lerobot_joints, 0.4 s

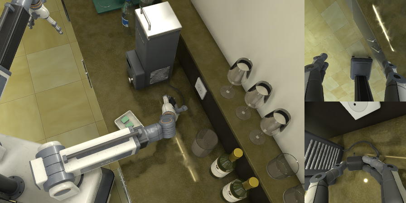R joints 52 83 21 48 -58 69, 511 -507 70, 78 3 -63, -46 -64 -61, 34, tips 0 -26 145, 12 24 146, -12 25 146. L joints 0 104 231 0 -104 90, 683 169 190, 0 0 -100, 0 -100 0, 126, tips 0 75 145, 12 -74 147, -12 -74 147. Torso joints 672. Camera -90 -504 1253, 44 7 -89, 24 -97 5
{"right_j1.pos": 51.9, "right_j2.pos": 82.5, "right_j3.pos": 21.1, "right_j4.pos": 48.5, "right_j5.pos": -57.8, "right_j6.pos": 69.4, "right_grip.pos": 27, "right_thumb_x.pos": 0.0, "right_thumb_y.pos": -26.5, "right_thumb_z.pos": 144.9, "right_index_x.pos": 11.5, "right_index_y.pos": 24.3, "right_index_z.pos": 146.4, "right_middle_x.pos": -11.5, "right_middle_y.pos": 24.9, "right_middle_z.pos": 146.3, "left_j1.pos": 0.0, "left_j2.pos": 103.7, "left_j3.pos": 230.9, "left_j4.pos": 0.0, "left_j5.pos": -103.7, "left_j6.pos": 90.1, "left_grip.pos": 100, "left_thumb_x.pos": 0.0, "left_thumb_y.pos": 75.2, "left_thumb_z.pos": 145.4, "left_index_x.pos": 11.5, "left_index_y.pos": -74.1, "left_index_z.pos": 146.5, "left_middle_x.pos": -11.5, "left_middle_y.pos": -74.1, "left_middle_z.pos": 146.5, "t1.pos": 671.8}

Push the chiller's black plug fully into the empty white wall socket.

{"right_j1.pos": 50.4, "right_j2.pos": 75.9, "right_j3.pos": 15.2, "right_j4.pos": 67.3, "right_j5.pos": -39.2, "right_j6.pos": 72.2, "right_grip.pos": 15, "right_thumb_x.pos": 0.0, "right_thumb_y.pos": -3.0, "right_thumb_z.pos": 136.1, "right_index_x.pos": 11.5, "right_index_y.pos": 6.4, "right_index_z.pos": 140.5, "right_middle_x.pos": -11.5, "right_middle_y.pos": 6.0, "right_middle_z.pos": 140.4, "left_j1.pos": 0.0, "left_j2.pos": 103.7, "left_j3.pos": 230.8, "left_j4.pos": 0.0, "left_j5.pos": -103.7, "left_j6.pos": 90.1, "left_grip.pos": 100, "left_thumb_x.pos": 0.0, "left_thumb_y.pos": 75.2, "left_thumb_z.pos": 145.4, "left_index_x.pos": 11.5, "left_index_y.pos": -74.1, "left_index_z.pos": 146.5, "left_middle_x.pos": -11.5, "left_middle_y.pos": -74.1, "left_middle_z.pos": 146.5, "t1.pos": 671.8}
